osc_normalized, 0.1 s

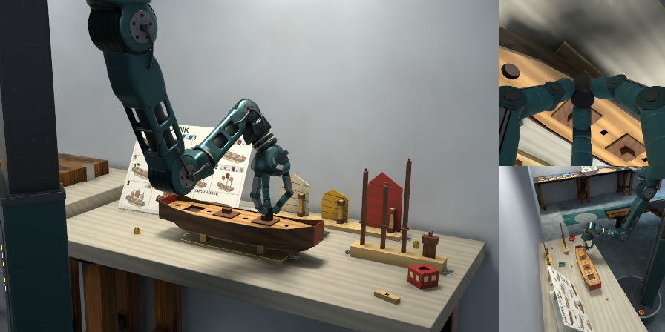R 461 123 889, 0 1 -100, -74 68 1, 17, tips 0 -16 152, 15 9 152, -14 8 152. Base. Camera -227 -1280 1377, 40 89 -24, 91 -41 0

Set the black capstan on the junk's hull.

[0.124, -0.022, -0.014, -0.005, -0.002, -0.074, 0.98, 0.000, 0.000, 0.000, 0.000, 0.000, 0.000, 0.000, 0.000, 0.000, 0.000, 0.000, 0.000]
